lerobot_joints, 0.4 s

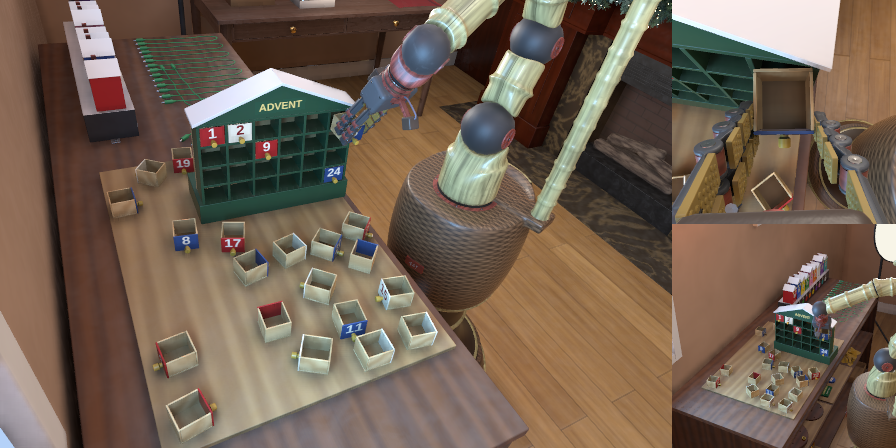R joints 1 -25 30 113 -34 71 112, 358 -152 244, -9 -53 -84, -99 16 0, 49. Torso joints 141. Camera 1095 444 778, -58 -48 -65, -70 70 11
{"j1.pos": 0.9, "j2.pos": -25.1, "j3.pos": 29.8, "j4.pos": 113.0, "j5.pos": -34.2, "j6.pos": 71.2, "j7.pos": 112.1, "grip.pos": 37, "t1.pos": 141.1}

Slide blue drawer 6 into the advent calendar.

{"j1.pos": 5.1, "j2.pos": -24.2, "j3.pos": 28.9, "j4.pos": 111.3, "j5.pos": -30.5, "j6.pos": 71.1, "j7.pos": 109.7, "grip.pos": 34, "t1.pos": 141.1}
